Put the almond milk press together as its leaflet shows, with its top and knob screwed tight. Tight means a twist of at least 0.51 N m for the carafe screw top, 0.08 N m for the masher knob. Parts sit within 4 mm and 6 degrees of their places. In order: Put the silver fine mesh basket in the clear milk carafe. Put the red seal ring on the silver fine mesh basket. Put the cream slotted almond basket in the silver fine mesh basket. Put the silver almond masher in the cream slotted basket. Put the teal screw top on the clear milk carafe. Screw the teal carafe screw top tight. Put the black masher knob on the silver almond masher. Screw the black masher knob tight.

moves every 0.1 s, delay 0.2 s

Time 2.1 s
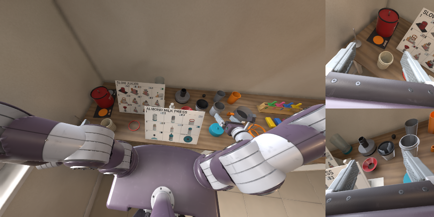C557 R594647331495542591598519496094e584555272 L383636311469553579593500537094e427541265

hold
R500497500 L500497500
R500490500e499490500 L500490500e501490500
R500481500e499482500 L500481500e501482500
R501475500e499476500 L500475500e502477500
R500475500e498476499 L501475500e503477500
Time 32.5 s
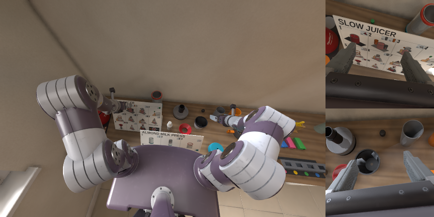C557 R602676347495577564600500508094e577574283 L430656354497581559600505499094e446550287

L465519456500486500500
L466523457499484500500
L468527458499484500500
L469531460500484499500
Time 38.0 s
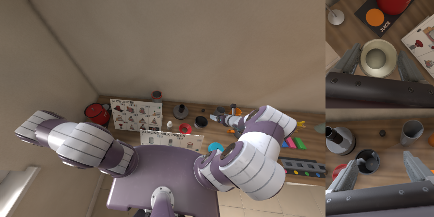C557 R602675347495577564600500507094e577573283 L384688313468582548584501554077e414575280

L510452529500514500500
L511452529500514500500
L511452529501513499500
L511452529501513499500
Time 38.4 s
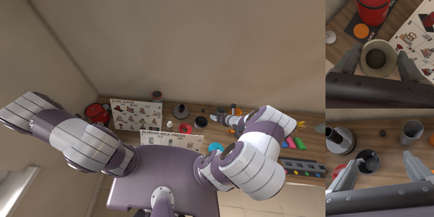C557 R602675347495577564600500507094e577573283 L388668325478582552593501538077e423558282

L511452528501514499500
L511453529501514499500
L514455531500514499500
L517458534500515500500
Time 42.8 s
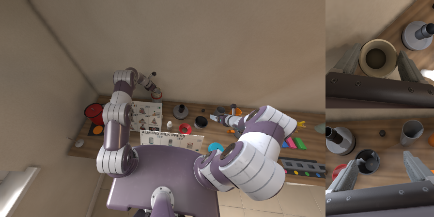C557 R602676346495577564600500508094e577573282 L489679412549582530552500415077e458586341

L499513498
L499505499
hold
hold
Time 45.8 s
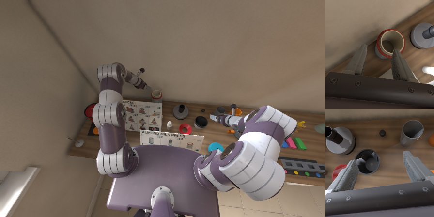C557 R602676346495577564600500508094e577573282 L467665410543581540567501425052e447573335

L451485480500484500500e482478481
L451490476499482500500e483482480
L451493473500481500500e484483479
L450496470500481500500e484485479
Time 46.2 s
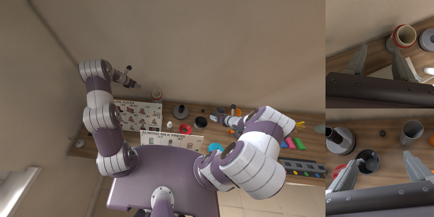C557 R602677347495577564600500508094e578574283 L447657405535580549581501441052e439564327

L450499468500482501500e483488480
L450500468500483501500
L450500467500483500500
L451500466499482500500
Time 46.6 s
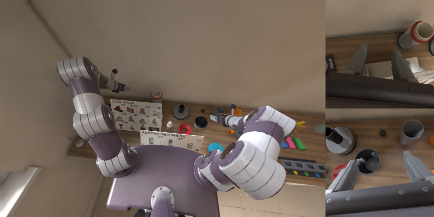C557 R602676347495577564600500508094e578574283 L426655394521580556593501465052e433557318

L451500466499482500500
L450500467500482500500
L450500466500482500500
L451501465500482501500
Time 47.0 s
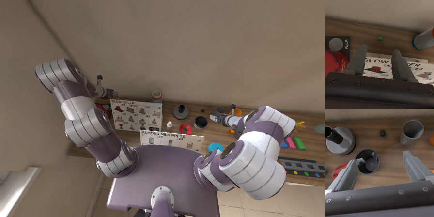C557 R602676347495577564600500508094e578574283 L406655380506580560599500489052e426554310

L452504464500482501500
L453507463500482500500
L455510462500482500500
L456513462500482501500
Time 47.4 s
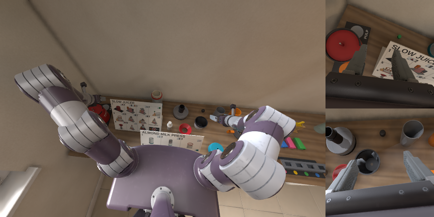C557 R602676347495577564600500508094e578574283 L386656367491579560599500514052e420554302

L458516461500482501500
L460520460500482501500
L462524459500483501500
L465526459499483501500
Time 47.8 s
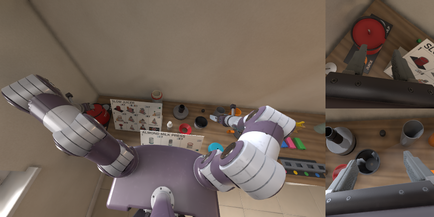C557 R602676347495577564600500508094e578574283 L368662352477579557593500538052e413558296

L467527459499483500500
L467528459500483500500
L467529458500483501500
L468529458500483501500
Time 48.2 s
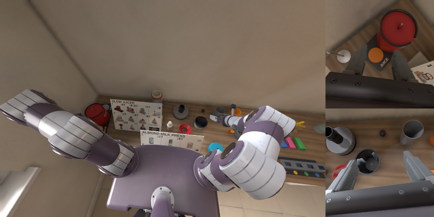C557 R602676347495577564600500508094e578574283 L353673335464579549581500559052e406567290

L469528459500483501500
L470527461500484501500e484527487
L475523466500486501500
L481517474500489501500
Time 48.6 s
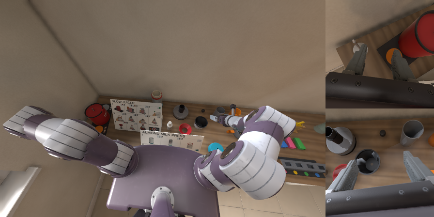C557 R602676347495577564600500508094e578574283 L340685319454579540565499576052e399579284

L490508485
L496501494
L500499498
hold
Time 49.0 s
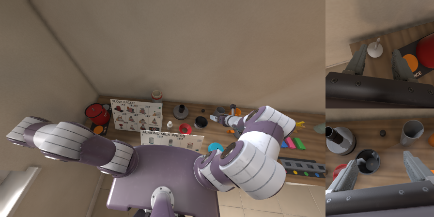C557 R602676347495577564600500508094e578574283 L332693309448579534553499585052e395586281

hold
hold
L501499500
hold
L501499500500499500500
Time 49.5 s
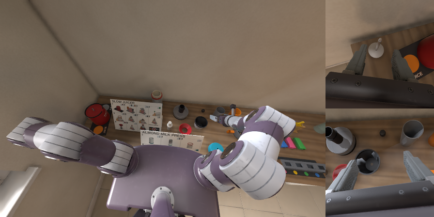C557 R602676347495577564600500508094e578574283 L331693308448578533553500585052e395587281

hold
hold
hold
L496507503
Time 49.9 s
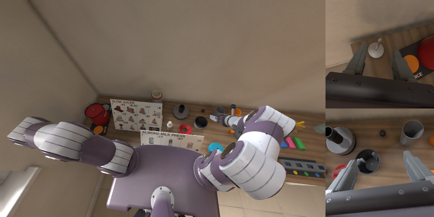C557 R602676347495577564600500508094e578574283 L331693308447579533552500585052e395587281

L491515506
L489520507
L488519508
L489517507
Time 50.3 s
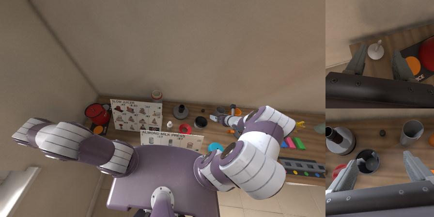C557 R602676347495577564600500508094e578574283 L329697310448579532552500585052e393590282

L491514506
L493511505
L494509504
L496505502
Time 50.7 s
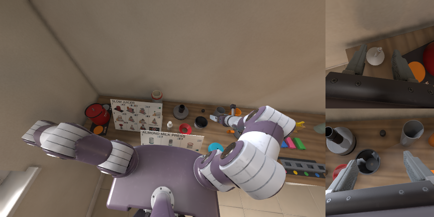C557 R602676347495577564600500508094e578574283 L325705313448579532552500585052e390599284

hold
hold
hold
hold
L500499500500500500460
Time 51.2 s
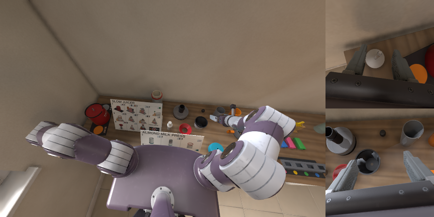C557 R602676347495577564600500508094e578574283 L323707314447579533552500585052e389602284

L500499500500500500460
L501499499500500500460
L501499499500500500478
hold
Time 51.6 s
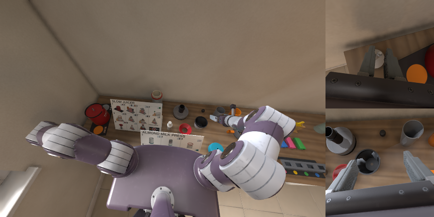C557 R602676347495577564600500508094e578574283 L323707314447579532552500585012e389603285

hold
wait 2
L502486500
L504472502500501500500
L509461509500504501500
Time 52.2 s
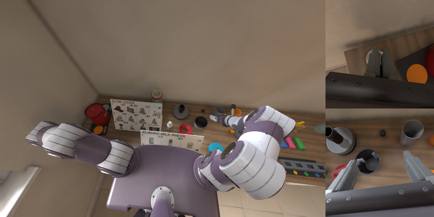C557 R602676347495577564600500508094e578574283 L323707314447579532552500585008e389603285

L516457516500508501500
L522455523500511500500
L525455527500512500500
L526455529500513500500
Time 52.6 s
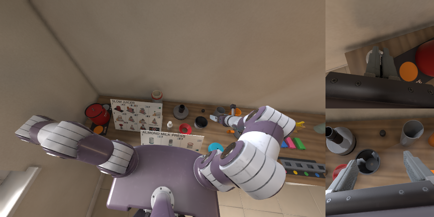C557 R602676347495577564600500507094e578574283 L326693317449578535557501582008e392590285

L527454530501514500500
L528455530501514500500
L528455529501513500500
L527455528500513500500
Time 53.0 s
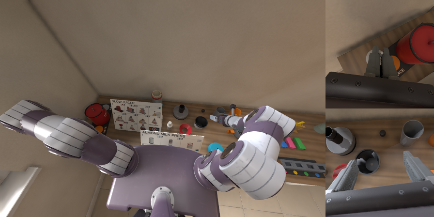C557 R602676347495577564600500507094e578574283 L336675329456579543570501571008e399572288

L527454528500514499500
L528455528500514499500
L529456528501514500500
L530458529501514500500
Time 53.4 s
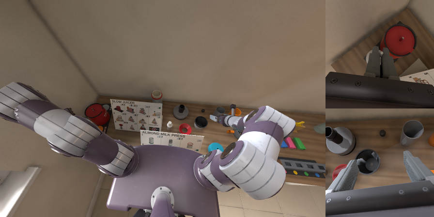C557 R602676347495577564600500507094e578574283 L347657341465579550582501557008e407557291

L533459530500514500500
L537463531500514500500
L540468531501515500500
L544474531501517500500
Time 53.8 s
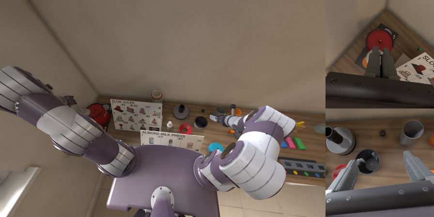C557 R602676347495577564600500507094e578574283 L360640353475579556592500540008e416547292

L547479531500519500500
L550485531500519500500
L551490530501519500500
L553494530501519499500
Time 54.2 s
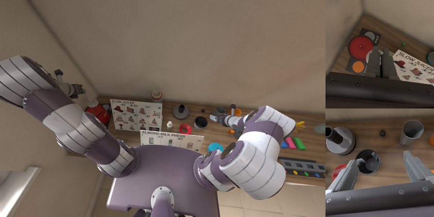C557 R602677347495577564600500507094e578574283 L377629366489579560598501518008e425542293

L553497529500518499500
L553498528500518500500
L553498527501518500500
L553497527501518499500
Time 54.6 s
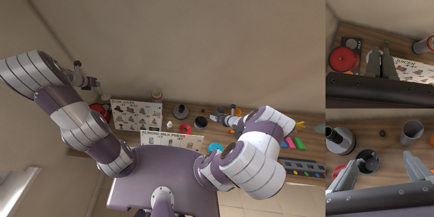C557 R602677347495577564600500507094e578574283 L398627379505579561600500492008e430542298

L553498527501518499500
L552499526501518500500
L553500525501518500500
L554502523500519500500
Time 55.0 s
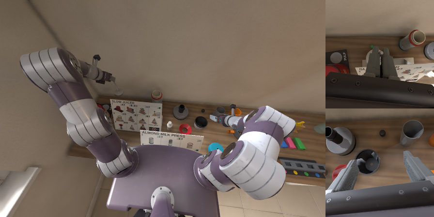C557 R602677347495577564600500507094e578574283 L420627391520579558594500467008e435544305

L555506520500519500500
L554512516501519499500
L554518512501518499500
L552523506501517499500
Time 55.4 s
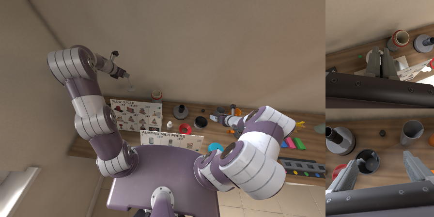C557 R602677347495577564600500507094e578574283 L442629401534580550582501443008e440548314

L551527501500516500500
L547531497500515500500
L543532494500514499500
L535528493500511499500
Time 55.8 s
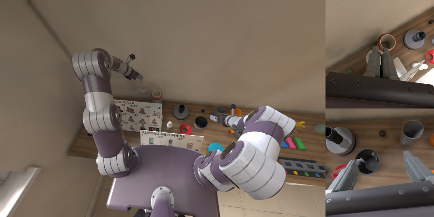C557 R602677346495577564600500507094e577574282 L463639404546579541566501425008e446555323

L525521493500508500500
L514511495
L504503497501502500500
L500499498
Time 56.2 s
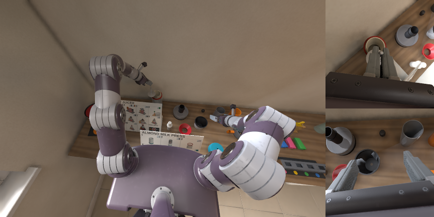C557 R602677346495577564600500508094e577574282 L478651402552579533553500415008e451562329

hold
hold
hold
hold
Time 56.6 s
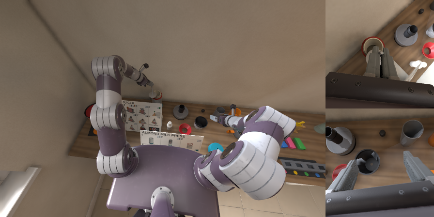C557 R602677346495577564600500508094e577574283 L479652402552579532552501414008e452563329

hold
L499498498
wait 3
L507500508500500499500
L514502517
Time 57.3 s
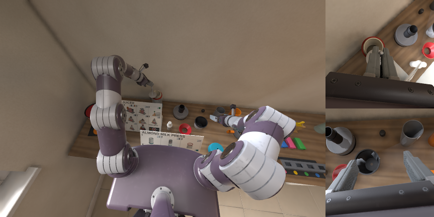C557 R602677346495577564600500508094e577574283 L479652402552579532552501414008e452562329

L517504520
L516505517
L510508510
L504511504
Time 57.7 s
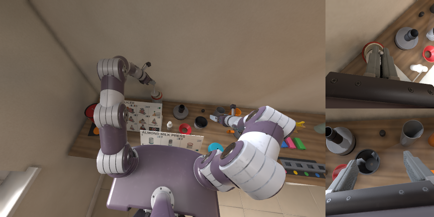C557 R602677347495577564600500507094e577574283 L484653408553579532552500414008e454567333

L500513500
L499517498
L499525499
L499534499
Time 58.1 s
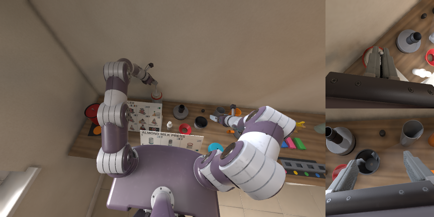C557 R602677346495577564600500508094e577574282 L487658411553579532552500414008e455572335

L499538499
L499538499
L499533498
L499525498
